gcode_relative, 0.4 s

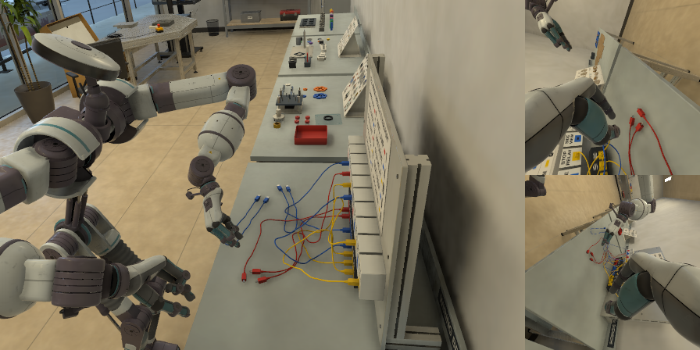R 535 -567 1141, 64 4 -76, 1 100 6, 8, tips 21 38 153, 23 79 155, 8 54 93. L 555 -149 979, 65 -4 -76, -1 100 -6, 7, tips 21 -39 153, 23 -77 155, 9 -55 93. Base. Camera 837 -1181 1830, -15 85 -50, 99 14 -6

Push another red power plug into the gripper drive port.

T1 G91 G1 X0.0 Y0.0 Z0.0 A0.0 B0.0 C0.0 S8.6
T2 G91 G1 X3.4 Y-14.6 Z-13.7 A0.0 B-0.1 C-22.1 S9.2
M100 (base) -0.1 0.3 0.0
